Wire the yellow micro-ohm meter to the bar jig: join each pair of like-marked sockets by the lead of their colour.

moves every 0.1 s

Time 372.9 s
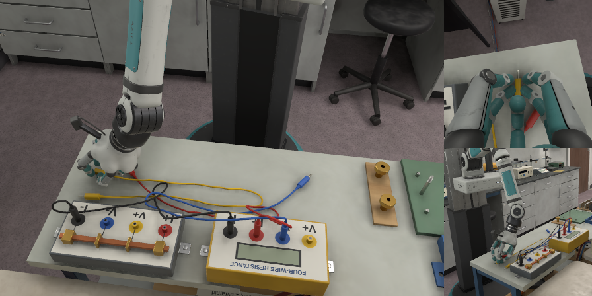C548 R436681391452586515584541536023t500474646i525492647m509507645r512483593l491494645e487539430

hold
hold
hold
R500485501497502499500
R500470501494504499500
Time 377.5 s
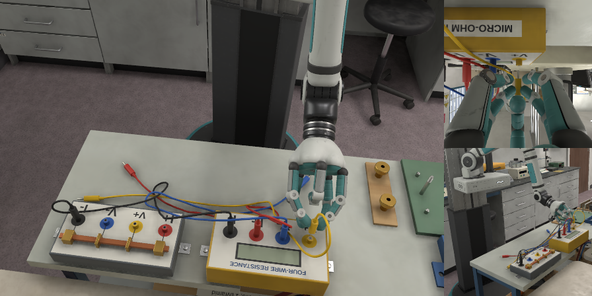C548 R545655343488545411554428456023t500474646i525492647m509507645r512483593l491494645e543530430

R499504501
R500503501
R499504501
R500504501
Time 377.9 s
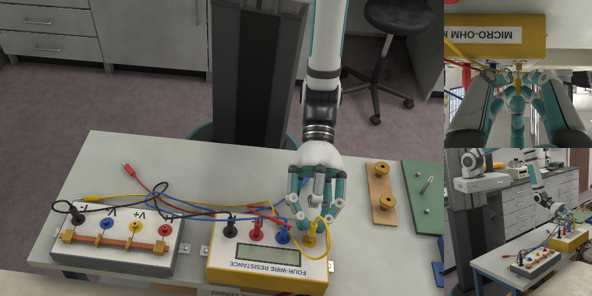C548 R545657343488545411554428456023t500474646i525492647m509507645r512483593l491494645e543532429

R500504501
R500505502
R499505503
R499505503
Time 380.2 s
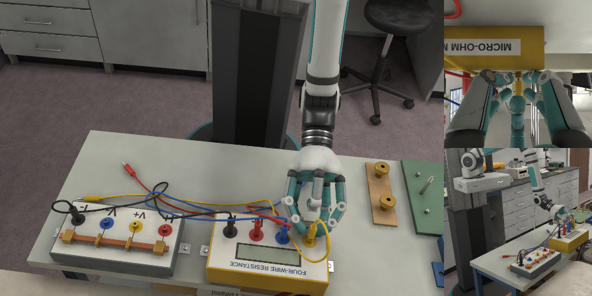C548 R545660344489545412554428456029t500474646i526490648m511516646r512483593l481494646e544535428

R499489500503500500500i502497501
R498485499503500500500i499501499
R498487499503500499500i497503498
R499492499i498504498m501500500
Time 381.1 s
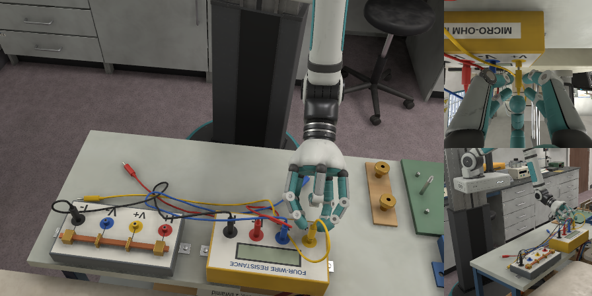C548 R545655343489550414553429453028t500474646i525492647m511515647r512483593l482494646e542528431

Rm488484490l517505491
Rm488484488l518506488
Rm488486487l517506487
Rm488486487l517507487
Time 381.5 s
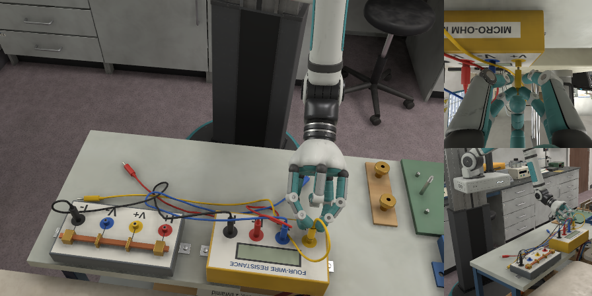C548 R545655343489549414553429453021t500474646i525491647m506506643r512483593l492496642e542528431

hold
Rm487488487
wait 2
R499503502
R499506503
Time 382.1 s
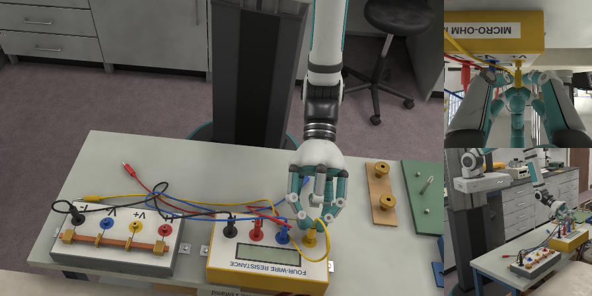C548 R545655343489549414553429453021t500474646i525491647m505506643r512483593l492497642e542529431

R499510504
R499514504
R499516504
R500517505m491482486l519503487
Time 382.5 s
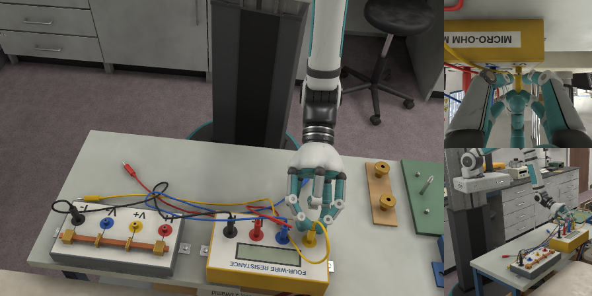C548 R545659344489548413553429454024t500474646i525491647m501512643r512483593l489502643e542531429

R499516504m492482487l520502487
R498512503
R498503501
R498494499
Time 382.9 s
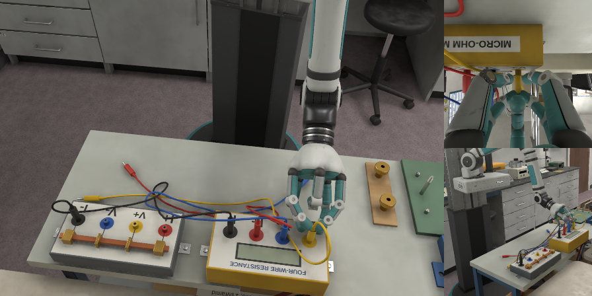C548 R545659344489548413553429454023t500474646i525491647m502512643r512483593l489502643e543533429

R498489498
R498489499
R498491500m487487488l515507488
Rm486490488l513510489
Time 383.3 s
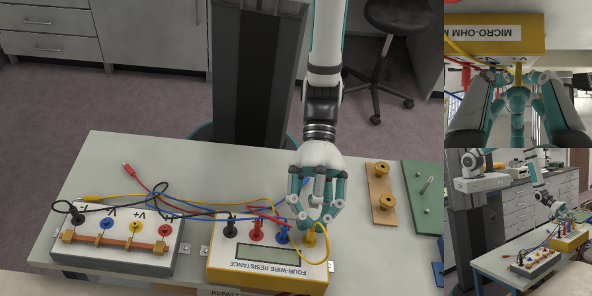C548 R545656343489550414553430453020t500474646i525491647m506503642r512483593l496496641e542529431

Rm486492490l511510490
Rm486493490
Rm502504500l496499501
Rm506508501l491497501
hold
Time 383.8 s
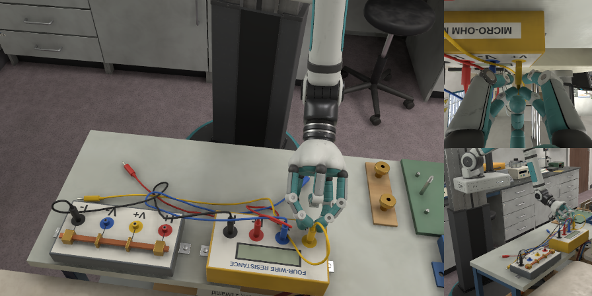C548 R545655343489549414553429453023t500474646i525491647m508507642r512483593l492495641e542529431

Rm506508500l491497500
Rm504508503l491498503
Rm501505504l494500505
Rm499502504l498501504
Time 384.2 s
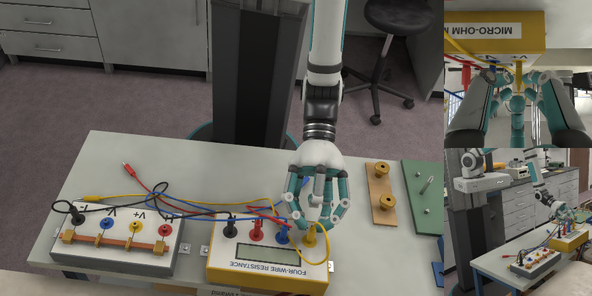C548 R545655343489549414553429453029t500474646i525491647m513516645r512483593l482493645e542529431

Rl500501503
Rm498499501l501501501
hold
hold
R501492513502498502500
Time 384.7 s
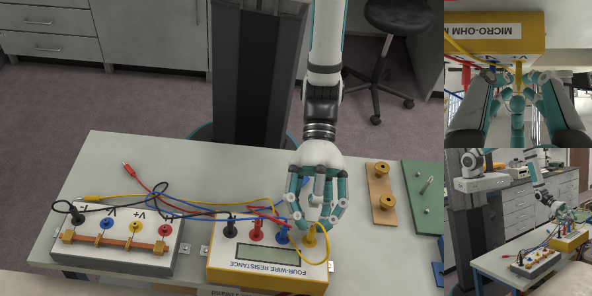C548 R545655343489550414553430453028t500474646i525491647m511515647r512483593l483494647e542529431

R501484525504495503500
R494478533507492504500
R483479534510490506500
R470483528511489508500
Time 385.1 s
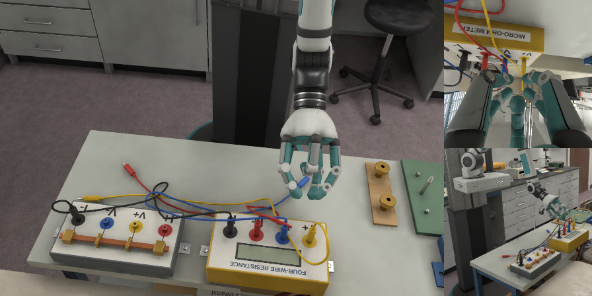C548 R541647357495559419564440452028t500474646i525491647m511515647r512483593l483494647e537516438

R461488522512489509500
R456491518512490510500
R454492516511490510500
R454493516510489510500
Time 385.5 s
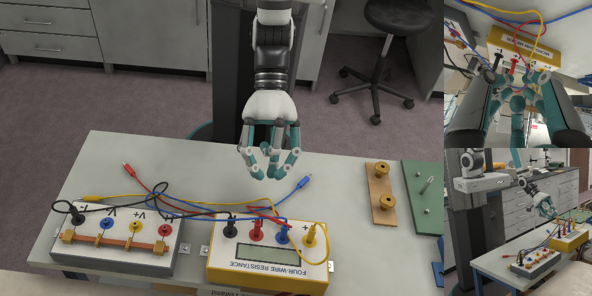C548 R523644364498571430579458455028t500474646i525491647m511515647r512483593l483494647e524506445

R455494515510489511500
R457495515510489511500
R457496515509490511500
R458498515509490512500
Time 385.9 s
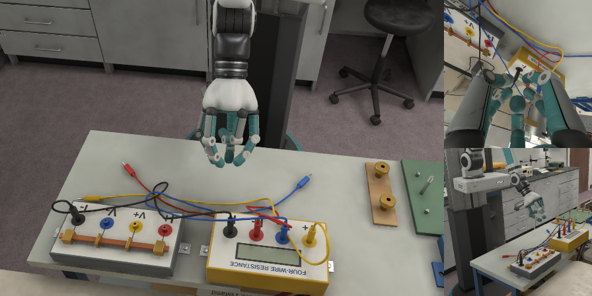C548 R504643371496580440591478464028t500474646i525491647m511515647r512483593l483494647e513501451

R459498514509489512500
R460498514509489512500
R461498514509489511500
R465499512509490511500
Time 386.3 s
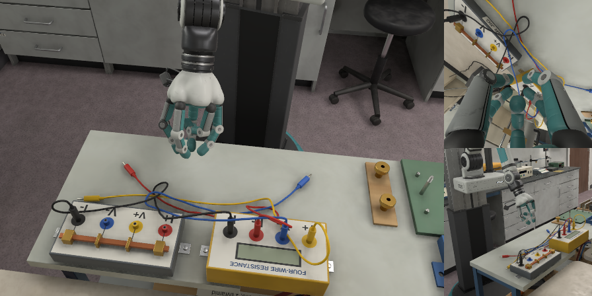C548 R487643377491586450598498479028t500474646i525491647m511515647r512483593l483494647e507500455

R469499510510491510500
R480500507510493508500
R486499505509496506500
R488498503507498506500
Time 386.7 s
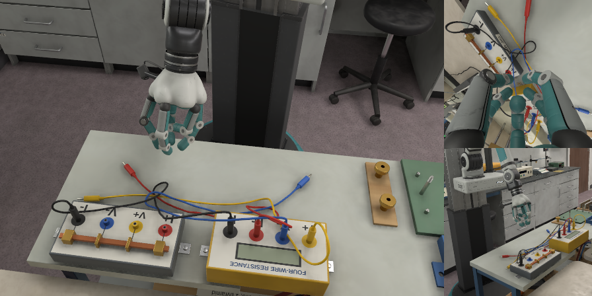C548 R479644380486591461599511489028t500474646i525491647m511515647r512483593l483494647e504500455

R488499504507497506500
R481501507508494508500
R472503510510491509500
R467505511511489510500
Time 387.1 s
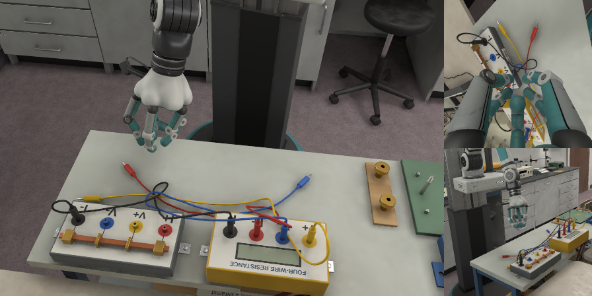C548 R470645383478593472597523501028t500474646i525491647m511515647r512483593l483494647e502501454

R467507512511489510500
R467507511511489510500
R469507511512489510500
R469508511512489510500
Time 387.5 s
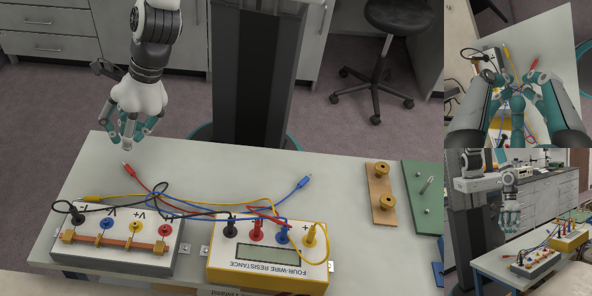C548 R456648388469594484591534523028t500474646i525491647m511515647r512483593l483494647e498505451

R470509511512489510500
R472511510512489510500
R476513509512489509500
R482517507513490508500
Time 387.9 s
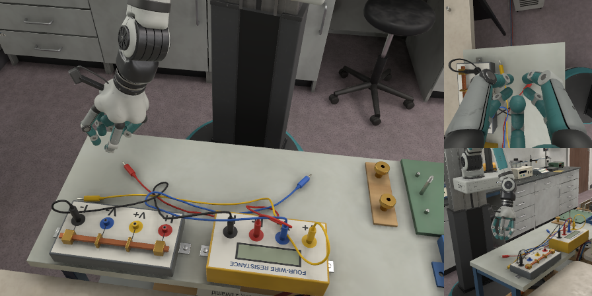C548 R444654392458591494581540544028t500474646i525491647m511515647r512483593l483494647e494510447

R486520505513490508500
R493522503511490507500
R498522501509491505500
R500519501507493503500
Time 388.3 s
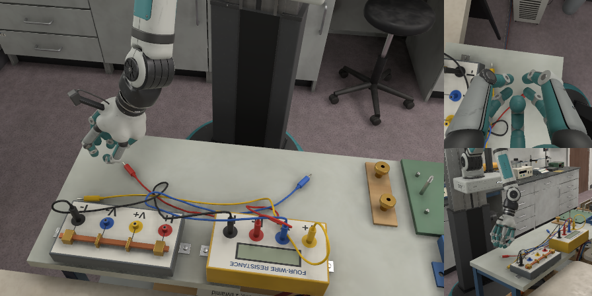C548 R441663392451587502570538560028t500474646i525491647m511515647r512483593l483494647e492519439

R500514501505495502500
hold
R500501501501499501500
hold
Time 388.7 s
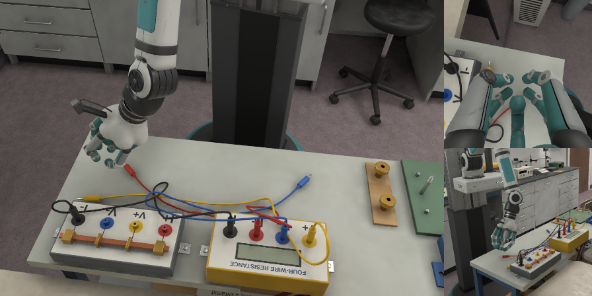C548 R441666393449586504567537564028t500474646i525491647m511515647r512483593l483494647e492523436

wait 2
Rl491497499
Rl487496502
Rl478493506
Rl478493505
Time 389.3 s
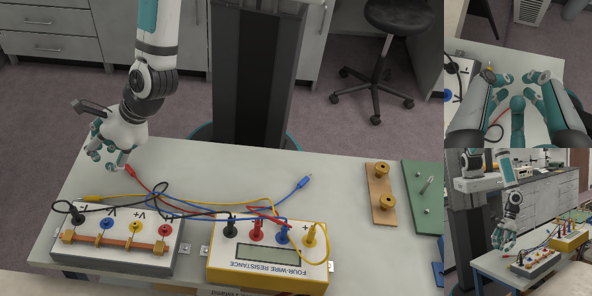C548 R441666393449586504567537564028t500474646i525491647m511515647r512483593l471490649e492523436

Rl478493504
Rl479493501
Rl480494500
Rl482494498
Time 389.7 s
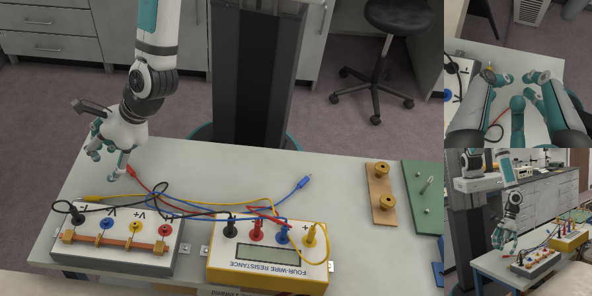C548 R441666393449586504567537564028t500474646i525491647m511515647r512483593l445482652e492523436

Rl484495497
Rl485495496
Rl487496496
Rl491497497
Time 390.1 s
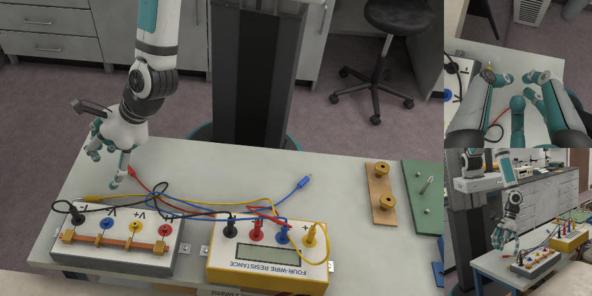C548 R441666393449586504567537564028t500474646i525491647m511515647r512483593l427476649e492523436

R498500501
R490501499
R480502498500499499500
R472504497
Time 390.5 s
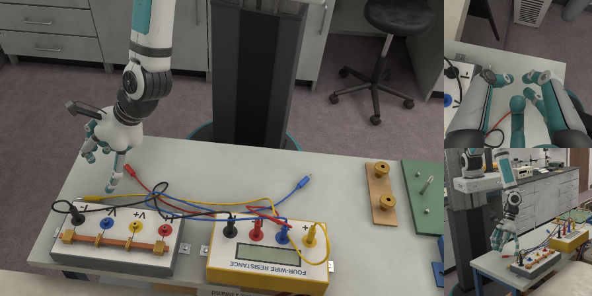C548 R437667392450586504567536565028t500474646i525491647m511515647r512483593l423475647e490525436

R469506495499499499500
R478512495
R490517496
R498517498
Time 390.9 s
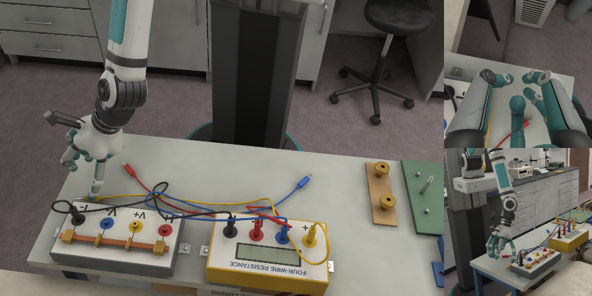C548 R428672390451587503567536565028t500474646i525491647m511515647r512483593l423475647e484531435

R500513500
R500507506
R499502512
R499499516
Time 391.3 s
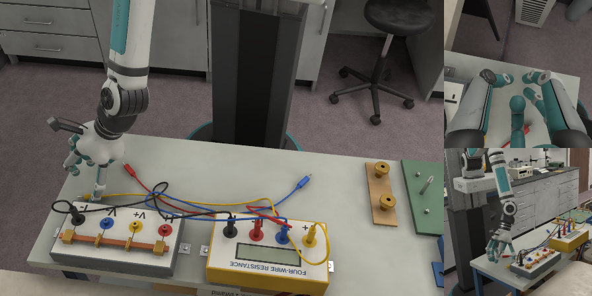C548 R428676391450587503567536565028t500474646i525491647m511515647r512483593l423475647e483533435

R499499517
R498499517
R499499516
R499499515
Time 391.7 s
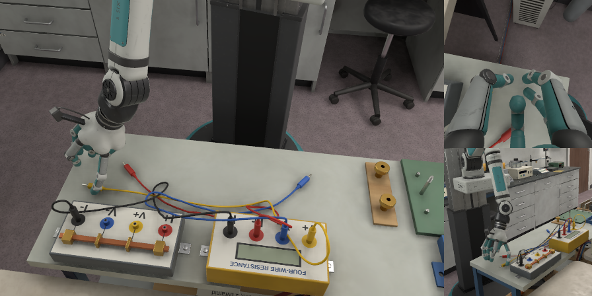C548 R427676398450587503567536565028t500474646i525491647m511515647r512483593l423475647e481531437

R499498513
R500492508
R501485500
R505485490499500500500
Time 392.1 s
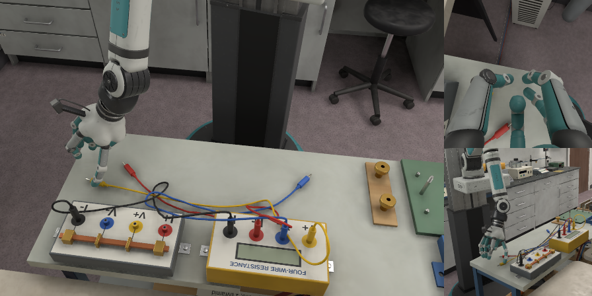C548 R427673401450587503567536565028t500474646i525491647m511515647r512483593l423475647e481527439

R508490482497500500500
R510495479496500500500
R509499481496500500500
R507500485497500500500
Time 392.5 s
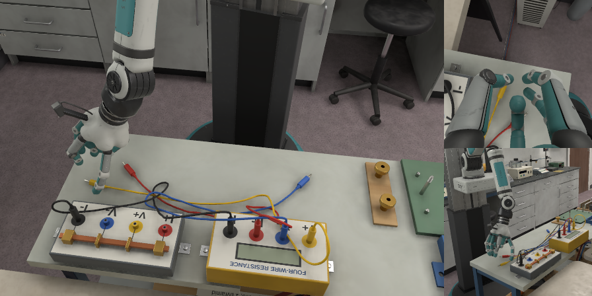C548 R431671393450587499567539563028t500474646i525491647m511515647r512483593l423475647e485527437

R505500489
R503499495499500500500
R501499499
hold
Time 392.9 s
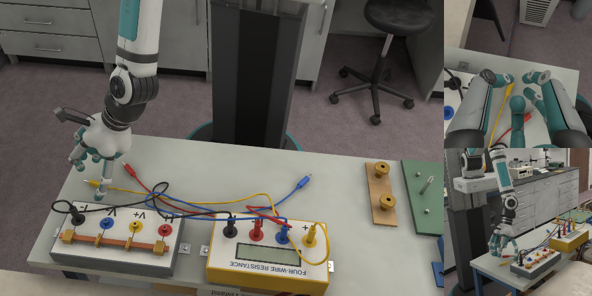C548 R433671389450587497567540563028t500474646i525491647m511515647r512483593l423475647e486527436

hold
Rl515505502
Rl522507503
Rl522507503
Rl518506502
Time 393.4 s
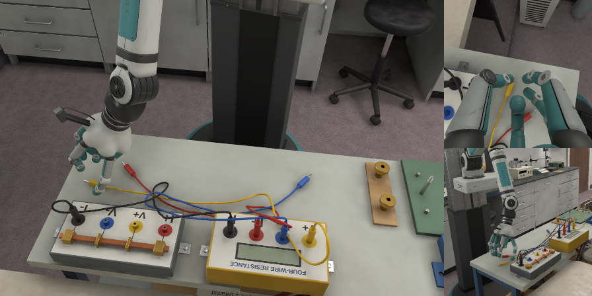C548 R433671389450587497567540563028t500474646i525491647m511515647r512483593l440480650e486528436

Rl516506501
Rl516505500
Rl516505500
Rl516505499
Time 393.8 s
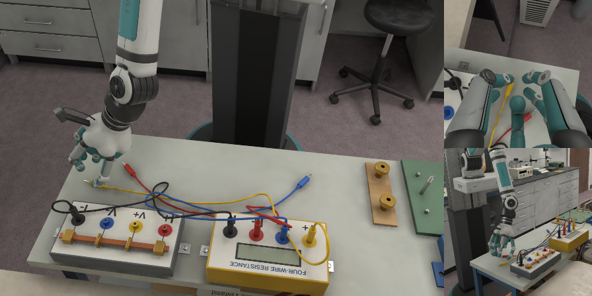C548 R433671389450587497567540563028t500474646i525491647m511515647r512483593l459487650e486528436

Rl515505498
Rl516505497
Rl515505497
hold
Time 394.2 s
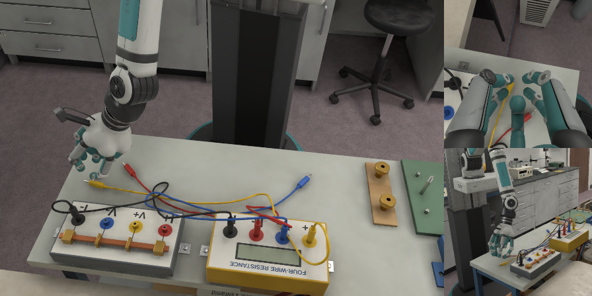C548 R433671389450587497567540563028t500474646i525491647m511515647r512483593l477492648e486528436

hold
R501501499500504500500
R501502496500509500500
R501504493500513500500
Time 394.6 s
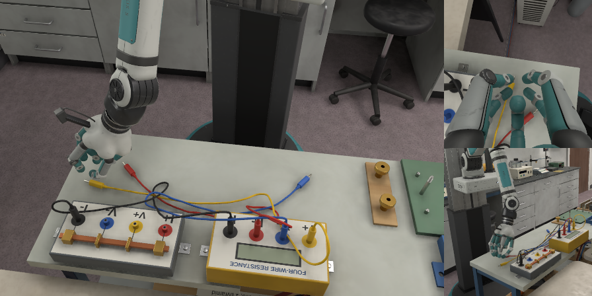C548 R433671388450587500571540558028t500474646i525491647m511515647r512483593l482494647e486529435

R502505491500516500500
R502504491499516500500
R502505492499515500500
R502509494500512500500
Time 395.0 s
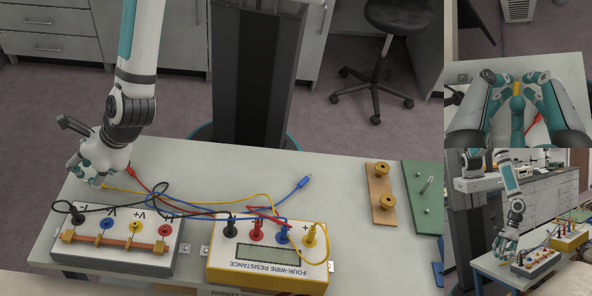C548 R434674385451587511582541540028t500474646i525491647m511515647r512483593l483494647e487535431

R502513496500509500500
R500515498500505500500
R500514500
R500508501
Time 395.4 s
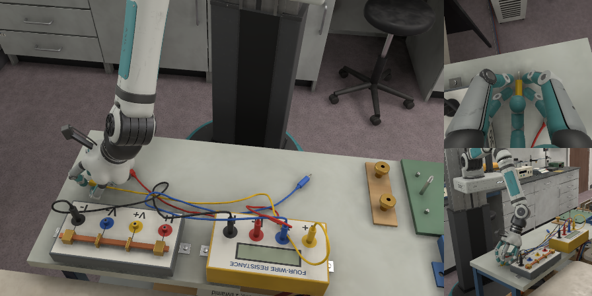C548 R434680383453587516585540533028t500474646i525491647m511515647r512483593l483494647e487543428

hold
hold
R499500502m490488494l515506493
hold
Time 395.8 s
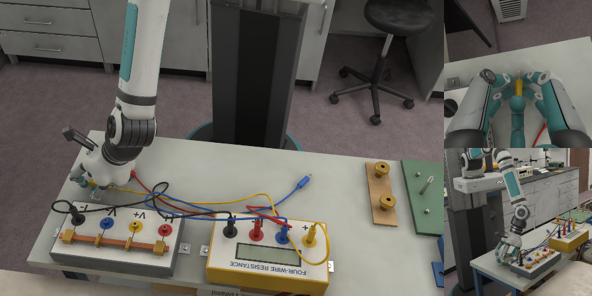C548 R434680383453587516585541533026t500474646i525491647m510512646r512483593l486495646e487543428

hold
Rm493493495l509505495
R500499501l508506495
hold
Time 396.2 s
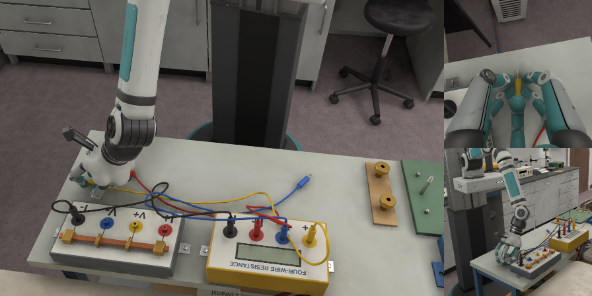C548 R434681383453587516585540533023t500474646i525491647m508508645r512483593l490495645e487543428

hold
Rm492494495
Rl508505495
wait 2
Rm488487490l516507490
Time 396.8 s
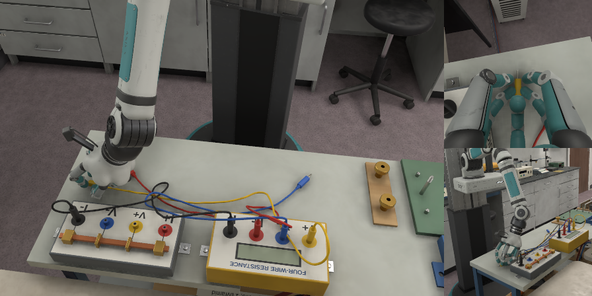C548 R434681383453587516585541533023t500474646i525491647m508509645r512483593l490495645e487543428

Rm488487489
hold
Rl514509490
Rm487489490
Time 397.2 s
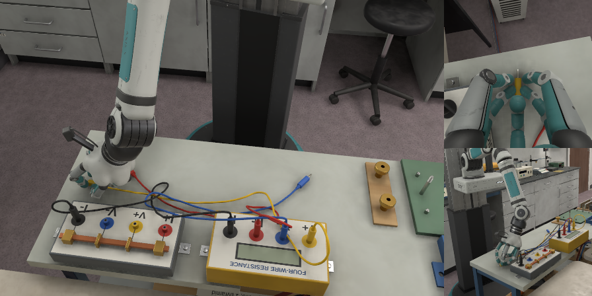C548 R434681383453587516585540533023t500474646i525491647m509507645r512483593l491494645e487543428

hold
hold
hold
hold
R495487503498502500500
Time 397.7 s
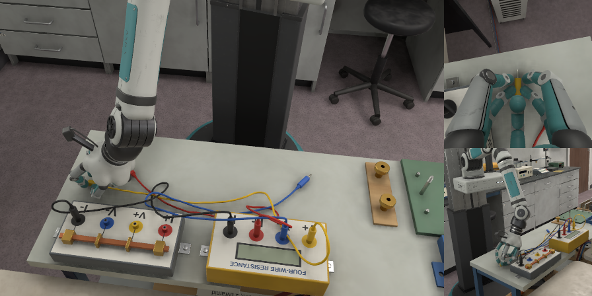C548 R434680383453587516585541533023t500474646i525491647m509507645r512483593l491494645e487543428

R489475506495504499500
R486464507491506499500
R488462506489507498500
R493465502487508497500
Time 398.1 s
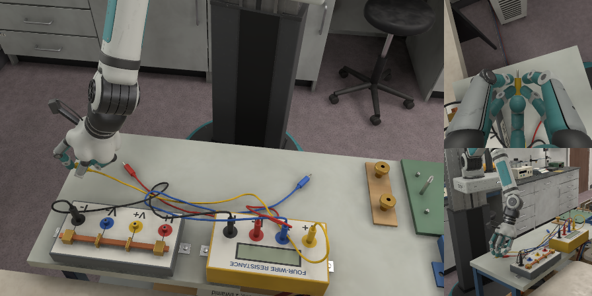C548 R429666385456589508588542520023t500474646i525491647m509507645r512483593l491494645e485530435

R499471498486508496500
R505477495485508495500
R508481493485507495500
R509483492485507495500
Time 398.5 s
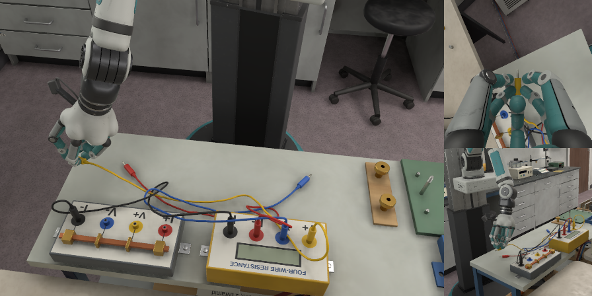C548 R431657382462592492592539500023t500474646i525491647m509507645r512483593l491494645e486520442

R510485492485507494500
R511487491485508494500
R512489491485508494500
R512491490486508493500
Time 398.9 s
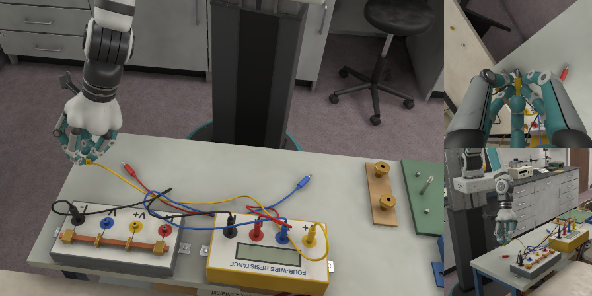C548 R436652377468592476594529482023t500474646i525491647m509507645r512483593l491494645e487514446

R512493491486508492500
R511495492486507492500
R510496493486506493500
R507498495485505493500
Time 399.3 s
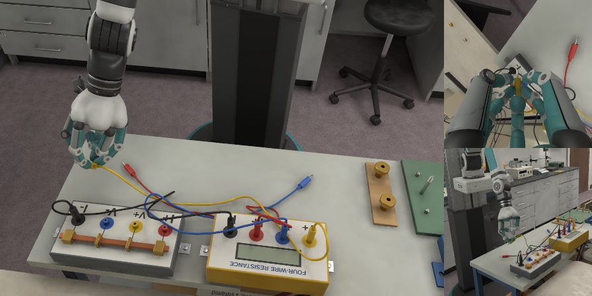C548 R441650373474588460594513468023t500474646i525491647m509507645r512483593l491494645e487511449

R506499496485504493500
R509499495485505491500
R513499491486507490500
R514499489487508490500
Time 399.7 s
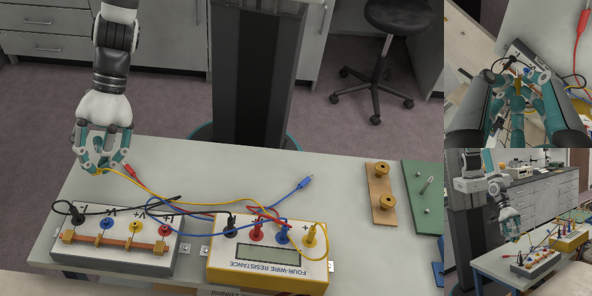C548 R445649369480581444591493459023t500474646i525491647m509507645r512483593l491494645e485512450

R515499489487508489500
R514499489486508489500
R514498489486508489500
R514498489486508489500
